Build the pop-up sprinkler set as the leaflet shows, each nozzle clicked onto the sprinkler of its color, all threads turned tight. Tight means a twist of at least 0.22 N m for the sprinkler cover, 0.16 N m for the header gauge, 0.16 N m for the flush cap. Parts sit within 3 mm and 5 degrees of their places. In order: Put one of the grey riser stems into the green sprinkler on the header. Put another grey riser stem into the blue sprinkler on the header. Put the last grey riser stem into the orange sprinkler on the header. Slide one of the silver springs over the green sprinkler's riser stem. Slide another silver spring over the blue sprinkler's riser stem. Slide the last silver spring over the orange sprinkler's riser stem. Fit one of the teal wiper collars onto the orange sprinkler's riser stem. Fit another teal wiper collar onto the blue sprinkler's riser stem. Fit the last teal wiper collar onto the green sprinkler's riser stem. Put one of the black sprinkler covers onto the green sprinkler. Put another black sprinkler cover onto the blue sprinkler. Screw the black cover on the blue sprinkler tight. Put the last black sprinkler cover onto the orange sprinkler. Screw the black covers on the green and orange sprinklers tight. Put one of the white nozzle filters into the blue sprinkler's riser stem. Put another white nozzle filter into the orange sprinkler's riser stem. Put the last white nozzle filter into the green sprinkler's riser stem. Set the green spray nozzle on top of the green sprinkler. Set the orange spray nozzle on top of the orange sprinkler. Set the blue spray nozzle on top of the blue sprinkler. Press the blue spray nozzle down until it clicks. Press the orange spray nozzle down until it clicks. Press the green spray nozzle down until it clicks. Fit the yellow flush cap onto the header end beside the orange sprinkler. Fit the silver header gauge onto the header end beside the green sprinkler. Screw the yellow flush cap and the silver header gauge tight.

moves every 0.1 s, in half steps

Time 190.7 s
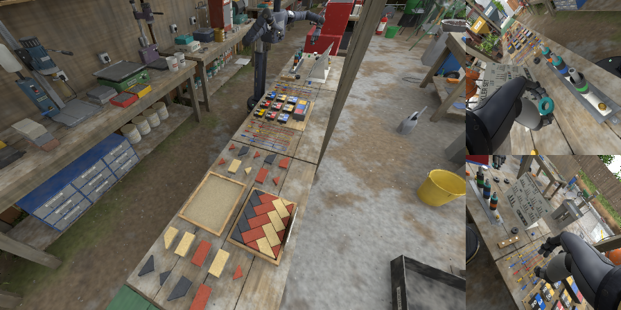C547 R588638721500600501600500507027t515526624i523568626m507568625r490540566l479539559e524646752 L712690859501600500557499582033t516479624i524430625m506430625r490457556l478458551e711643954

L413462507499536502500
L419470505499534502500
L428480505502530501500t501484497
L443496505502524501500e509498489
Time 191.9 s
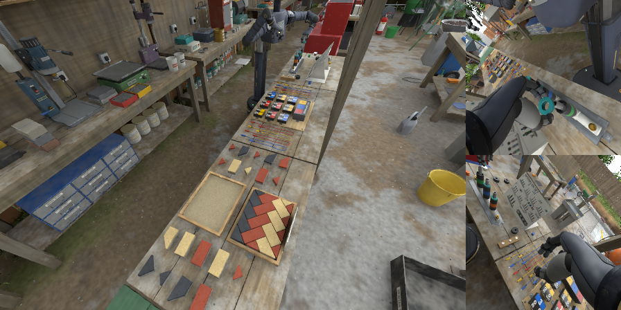C547 R588638721500600501600500507027t515526624i523568626m507568625r490540566l479539559e524646752 L689687861500600500579500561033t516479624i524430625m506430625r490457556l478458551e713643951

L479514508
L487516505
L495516502
L497514501
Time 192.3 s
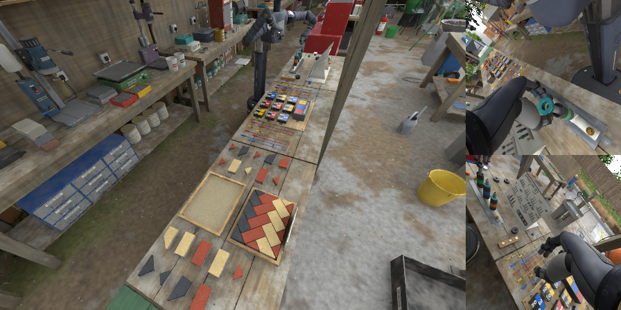C547 R588638721500600501600500507027t515526624i523568626m507568625r490540566l479539559e524646752 L687690862500600500579500561033t515479624i524430625m506430625r490457556l478458551e712643952

L500514500
L500516500
L500530500
L500544500
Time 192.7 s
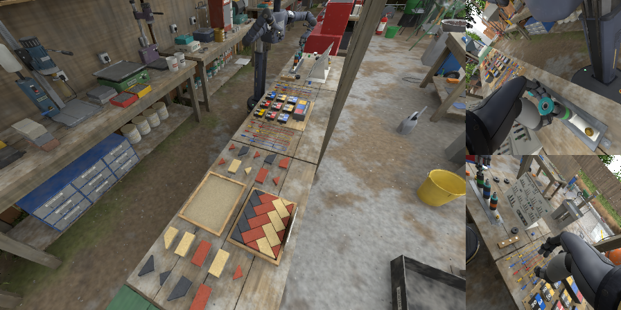C547 R588638721500600501600500507027t515526624i523568626m507568625r490540566l479539559e524646752 L687696862500600500579500561033t515479624i524430625m506430625r490457556l478458551e712644953

L500548500
L500546500
L500530500
L500512500
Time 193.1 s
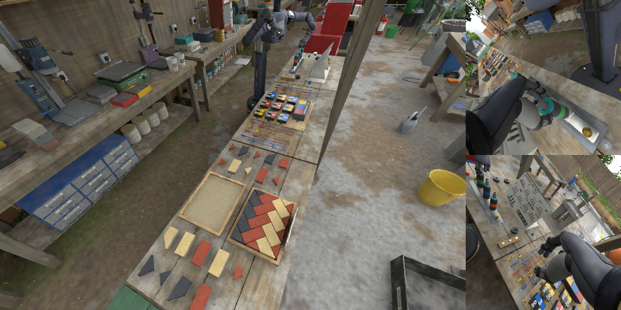C547 R588638721500600501600500507027t515526624i523568626m507568625r490540566l479539559e524646752 L687704862500600500579500561033t515479624i524430625m506430625r490457556l478458551e712646952

L500504500
hold
hold
Lt501492499i499504499m500504499
Lt500500501i500500501m500501500
